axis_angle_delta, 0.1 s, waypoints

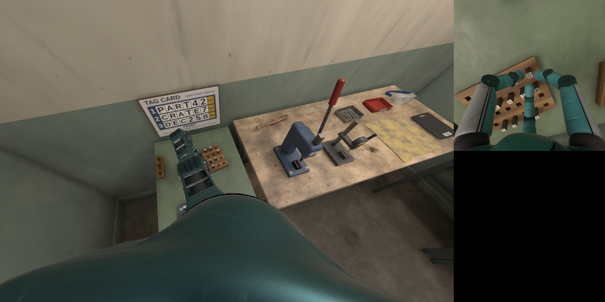R 446 231 70, -14 5 -99, 37 93 -1, 20, tips 0 -19 152, 16 9 152, -16 9 153. Base. Camera 99 9 858, 53 7 -84, 12 -99 0

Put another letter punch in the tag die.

position: 0.1 0.0 -1.3; rotation: 0.56 -0.69 -0.46 2.8; gripper: 2.0; thumb: 0.0 0.0 0.0; index: 0.0 0.0 0.1; middle: 0.1 -0.1 0.0
